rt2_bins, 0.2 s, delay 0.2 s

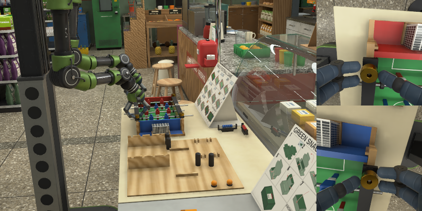R 356 15 892, -1 -1 -100, -97 -25 1, 24, tips 0 -21 130, 12 20 131, -12 20 131. L 355 375 891, -1 -1 -100, 100 -3 -1, 25, tips 0 21 130, 12 -21 131, -12 -21 131. Base. Camera 340 -1878 1559, 6 95 -31, 100 -8 -4

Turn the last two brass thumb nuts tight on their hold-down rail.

0 128 128 128 128 128 130 223 128 126 128 128 128 128 128 128 128 128 128 128 128 129 130 229 128 128 128 128 128 128 128 130 128 128 128 128
